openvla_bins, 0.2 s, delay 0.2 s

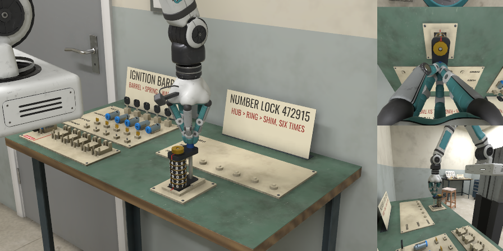R 4 25 1259, 2 93 36, 10 -36 93, 4, tips 0 -9 148, 7 -2 151, 4 9 151, -7 9 149, -8 -3 151. Base. Camera 593, -1 -94 -35

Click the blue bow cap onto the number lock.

128 124 127 128 128 128 0 128 120 130 138 124 131 134 136 131 123 135 130 119 125 131 128 128 128
